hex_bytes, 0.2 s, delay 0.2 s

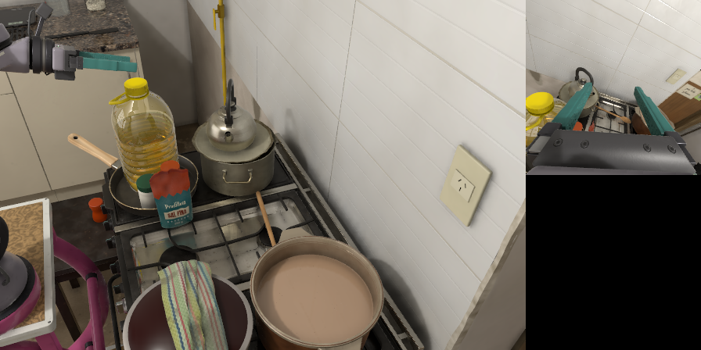R -270 443 862, 91 26 32, 39 -29 -87, 80. Camera 1803, 1 65 76, 100 -1 0

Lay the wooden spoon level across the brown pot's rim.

6A984996C82E6FD677000
